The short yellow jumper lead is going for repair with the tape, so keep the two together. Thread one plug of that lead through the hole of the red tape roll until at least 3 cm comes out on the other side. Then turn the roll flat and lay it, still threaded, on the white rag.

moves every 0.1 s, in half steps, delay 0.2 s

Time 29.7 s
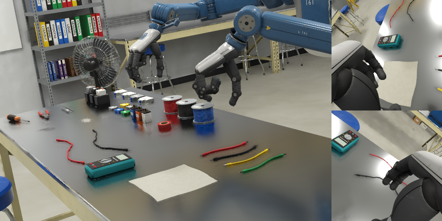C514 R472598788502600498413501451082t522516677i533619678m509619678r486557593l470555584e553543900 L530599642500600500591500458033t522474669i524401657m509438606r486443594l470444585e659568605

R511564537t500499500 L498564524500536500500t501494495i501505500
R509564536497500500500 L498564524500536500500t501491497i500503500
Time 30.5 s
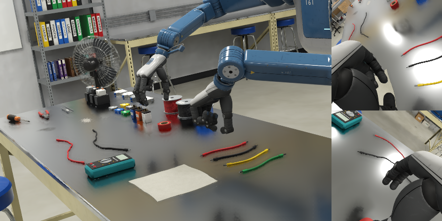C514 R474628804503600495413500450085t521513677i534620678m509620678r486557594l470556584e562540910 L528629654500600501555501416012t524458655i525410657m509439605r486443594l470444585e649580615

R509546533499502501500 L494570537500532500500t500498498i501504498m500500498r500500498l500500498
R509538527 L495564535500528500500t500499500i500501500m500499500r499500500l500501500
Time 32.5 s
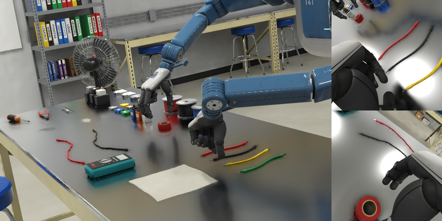C514 R476644814503600494413500451085t521513677i534620678m509620678r486557594l470556584e566539912 L526652666500600500522500402010t524456655i525411656m509438605r486443594l470444585e636587628

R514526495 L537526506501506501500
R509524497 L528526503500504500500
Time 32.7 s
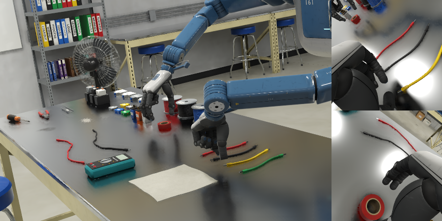C514 R478647813503600494413500450085t521513677i534620678m509620678r486557594l470556584e565540912 L528654666500600500519500402010t524456655i525411656m509438605r486443594l470444585e638588627

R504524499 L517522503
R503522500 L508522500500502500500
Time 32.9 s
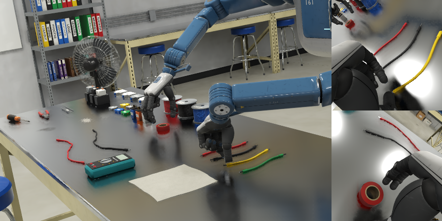C514 R479650812503600494413500450085t521513677i534620678m509620678r486557594l470556584e565542911 L532657667500600500517500401010t524456655i525411656m509438605r486443594l470444585e642590626

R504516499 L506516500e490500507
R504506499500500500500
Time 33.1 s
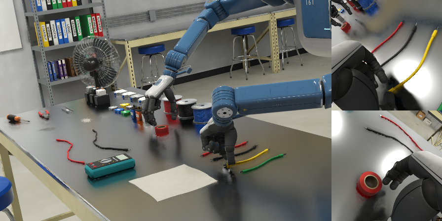C514 R479653812503600494413500450085t521513677i534620678m509620678r486557594l470556584e565543911 L534660667500600500516500401010t524456655i525411656m509438605r486443594l470444585e643592627

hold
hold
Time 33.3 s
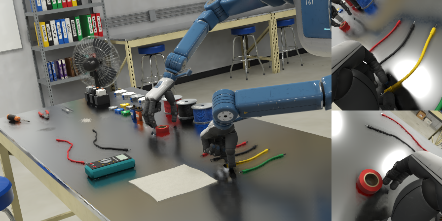C514 R479655812504600494413500450085t521513677i534620678m509620678r486557594l470556584e564545910 L534662667500600500515500401010t524456655i525411656m509438605r486443594l470444585e643592627

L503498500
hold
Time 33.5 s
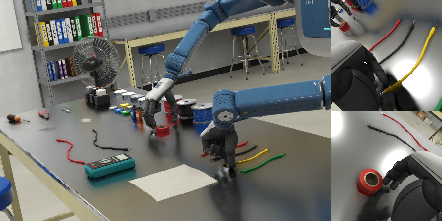C514 R479656812504600494413500450085t521513677i534620678m509620678r486557594l470556584e564545910 L534662667500600500515500401010t524456655i525411656m509438605r486443594l470444585e643592627

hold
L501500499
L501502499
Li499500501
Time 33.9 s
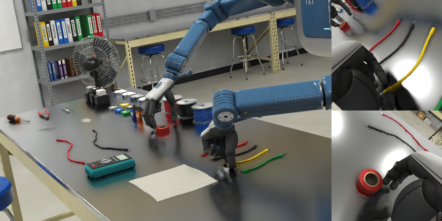C514 R480656812504600494413500450085t521513677i534620678m509620678r486557594l470556584e564545910 L535662667500600500515500401010t524456655i525411656m509438605r486443594l470444585e643592627

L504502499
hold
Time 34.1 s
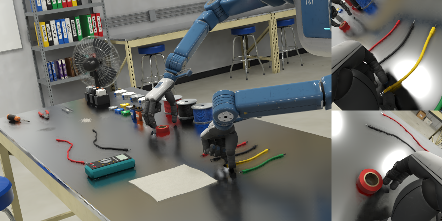C514 R480655812504600494413500450085t521513677i534620678m509620678r486557594l470556584e564545910 L534662667500600500515500401010t524456655i525411656m509438605r486443594l470444585e643592627

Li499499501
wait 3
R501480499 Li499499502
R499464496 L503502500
